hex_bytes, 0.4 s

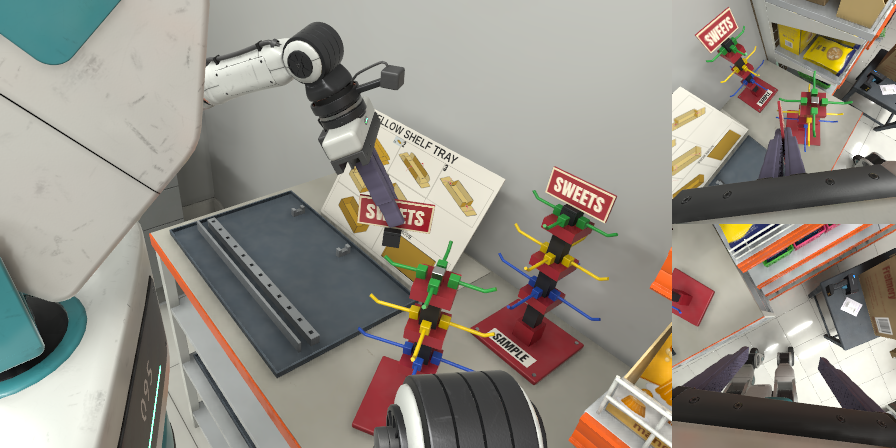R 72 486 143, 0 100 0, -1 0 -100, 128. L 103 421 621, 48 87 -9, -19 0 -98, 4. Base. Camera 763, 2 58 82, 100 -4 0

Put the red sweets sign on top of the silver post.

800800800800800800000B8EB1D7ED6D88239FEFFF800800800
